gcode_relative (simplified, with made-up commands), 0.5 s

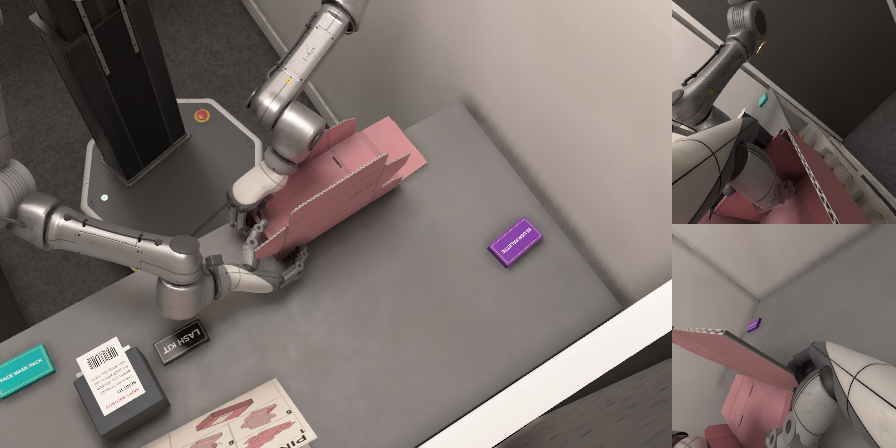R 582 -107 917, -32 92 -22, 87 19 -45, 69, tips 11 6 133, 25 91 135, 7 91 135, -11 92 131. L 495 -109 874, 21 -19 -96, 28 95 -12, 11, tips 16 -35 133, 25 -62 135, 6 -61 134, -11 -61 131. Base. Camera 951 -451 2170, -23 32 -92, 74 68 5

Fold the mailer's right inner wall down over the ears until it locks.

T1 G91 G1 X0.0 Y0.0 Z0.0 A0.0 B0.0 C0.0 S53.5
T1 M100 (thumb) 1.1 5.8 0.0
T2 G91 G1 X-0.3 Y-0.7 Z1.7 A0.0 B0.0 C0.0 S28.6
T2 M100 (thumb) -1.2 9.6 -0.2
T2 M100 (index) 0.1 -12.3 0.2
T2 M100 (middle) 0.0 -12.0 0.2
T2 M100 (ring) 0.0 -11.1 0.1
